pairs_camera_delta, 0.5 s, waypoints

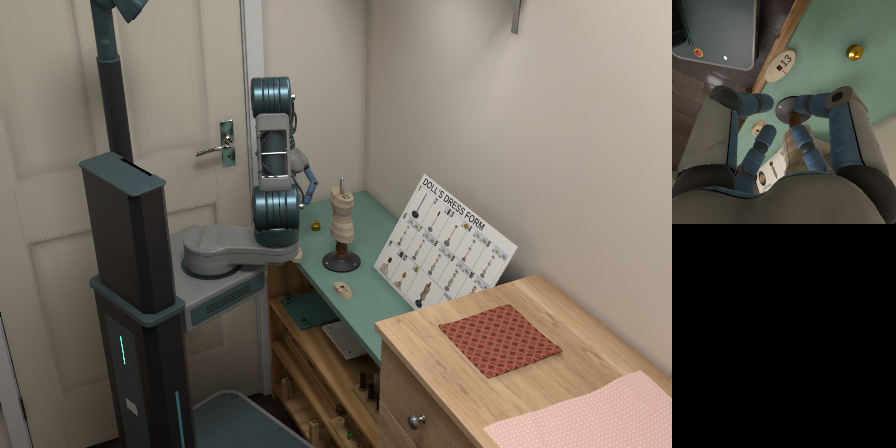R -112 -63 2351, 17 90 40, 97 -23 11, 40, tips 0 -30 157, 28 0 156, 0 28 157, -28 0 157. Base. Camera 1300, 0 -86 -50

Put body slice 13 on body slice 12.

position x=-5 y=+62 z=+31 rotation rx=+0.0 ry=-26.6 rz=-15.6 grip=+31 thumb thumb_x=+0 thumb_y=-14 thumb_z=+1 index index_x=+16 index_y=+0 index_z=+1 middle middle_x=+0 middle_y=+16 middle_z=+1 ring ring_x=-17 ring_y=+0 ring_z=+1 | base forward=+0 left=+0 turn_left=+0.0
